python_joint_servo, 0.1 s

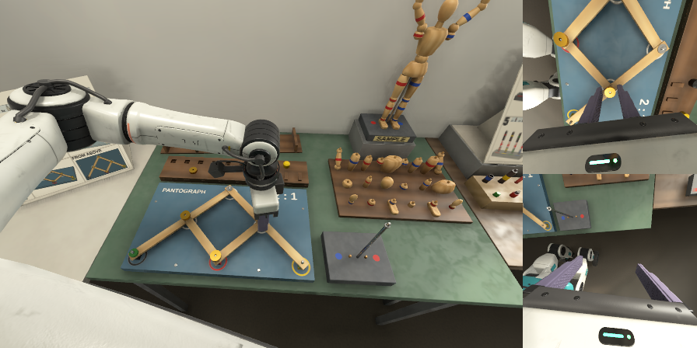R joints 101 84 -70 132 -67 112 -128, 280 -342 300, 0 0 -100, 0 -100 0, 128. L joints 80 31 -97 106 -102 81 -167, 407 97 61, 0 0 -100, 90 43 0, 36. Torso joints 339. Base. Head 16 50. Camera 144 21 564, 62 18 -76, 28 -96 0
right.servo_j([1.762, 1.475, -1.216, 2.302, -1.172, 1.954, -2.233])
right.gripper.move(0.128)
left.servo_j([1.396, 0.532, -1.697, 1.854, -1.780, 1.407, -2.922])
left.gripper.move(0.036)
torso.move(0.339)
base.move(0.000, 0.000, 0.000)
head.move(0.281, 0.868)

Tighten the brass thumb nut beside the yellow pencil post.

left.servo_j([1.395, 0.533, -1.695, 1.853, -1.780, 1.409, -2.905])
left.gripper.move(0.035)
